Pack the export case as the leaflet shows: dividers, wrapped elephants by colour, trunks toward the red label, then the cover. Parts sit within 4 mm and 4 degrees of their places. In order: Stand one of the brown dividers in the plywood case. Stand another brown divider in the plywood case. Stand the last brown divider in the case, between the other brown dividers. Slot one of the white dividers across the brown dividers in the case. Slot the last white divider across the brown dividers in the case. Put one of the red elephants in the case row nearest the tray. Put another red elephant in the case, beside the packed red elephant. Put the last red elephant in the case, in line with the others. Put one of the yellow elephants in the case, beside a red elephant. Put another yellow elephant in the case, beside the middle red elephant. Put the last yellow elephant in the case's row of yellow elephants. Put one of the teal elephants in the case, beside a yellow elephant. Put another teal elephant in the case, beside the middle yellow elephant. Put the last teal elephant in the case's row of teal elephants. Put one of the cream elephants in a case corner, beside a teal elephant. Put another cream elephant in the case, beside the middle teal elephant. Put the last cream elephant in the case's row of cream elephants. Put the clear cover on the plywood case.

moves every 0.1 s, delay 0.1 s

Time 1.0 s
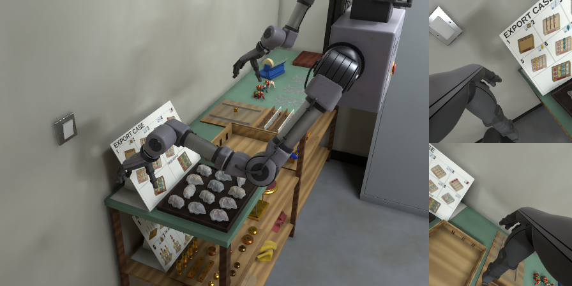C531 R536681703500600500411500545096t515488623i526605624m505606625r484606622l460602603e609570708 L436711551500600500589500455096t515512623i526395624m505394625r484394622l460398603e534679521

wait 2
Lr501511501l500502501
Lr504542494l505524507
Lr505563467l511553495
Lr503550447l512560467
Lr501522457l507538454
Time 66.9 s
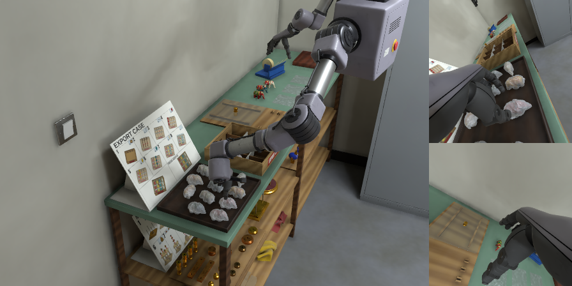C531 R581681778500600500420500559096t515488623i526605624m505606625r484606622l460602603e653570769 L510748582502599512488512401024t515481625i523426626m505456575r489460566l473463560e563651536

hold
hold
hold
hold
L500509499
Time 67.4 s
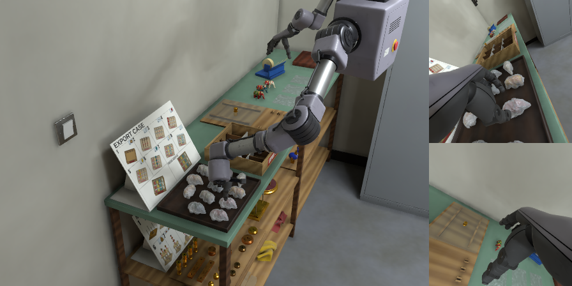C531 R581681777500600500420500559096t515488623i526605624m505606625r484606622l460602603e653570769 L510748582502599511488512401024t515481625i523426626m505456575r489460566l473463560e563651536

L500517499500501501500
L501520500
L500517500t500497500i500502500
L499511500500500500500t500493500i499505500
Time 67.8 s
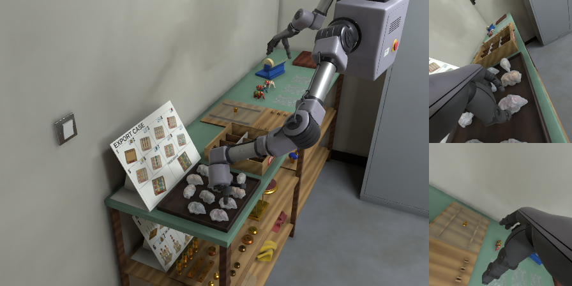C531 R581681777500600500420500559096t515488623i526605624m505606625r484606622l460602603e653570769 L510754582501599512487512402024t515481625i523426626m505456575r489460566l473463560e565659541

hold
Lt500495500i499505500
L500500500t500500499i500502500
Lt501492498i499508498m500500498l500499499
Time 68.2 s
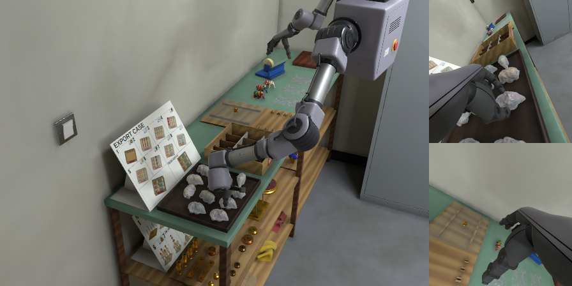C531 R581681777500600500420500559096t515488623i526605624m505606625r484606622l460602603e653570769 L510756582501599512487512402017t515475625i522431626m505456575r489460566l473463560e565661542

Lt502483495i499516495m500500497r500500497l500500498
Lt502476493i498522492m500500497l500500497
Lm500500497r500500497
Lm500500497r500500497l500500498
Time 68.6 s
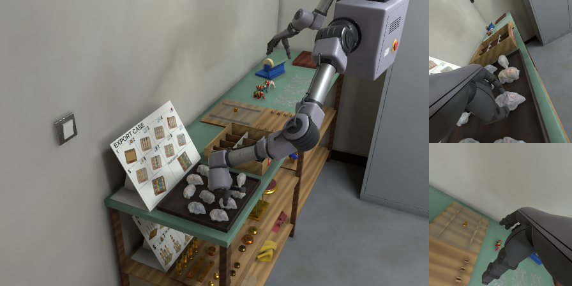C531 R581681777500600500420500559096t515488623i526605624m505606625r484606622l460602603e653570769 L510756582501599512487512402013t513473624i522433625m505456571r489460563l473463557e565661542

Lt505478494m500500497l500500498
L500494500m500500497r500500497l500500498
L500484500
L501471502t506479493m500500497r500499497l500499498
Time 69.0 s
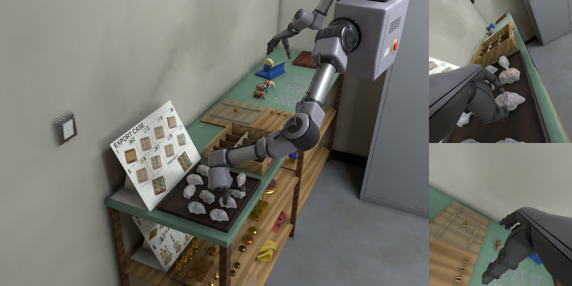C531 R581681777500600500420500559096t515488623i526605624m505606625r484606622l460602603e653570769 L510753582501599512487512402013t513473624i522433625m505456568r489460559l473463555e564658540

L504458509499501500500
L512461525497502500500m500500497r500499498l500499498
L521474544496504501500
L528489557495506501500m500499498r500499499l500499498
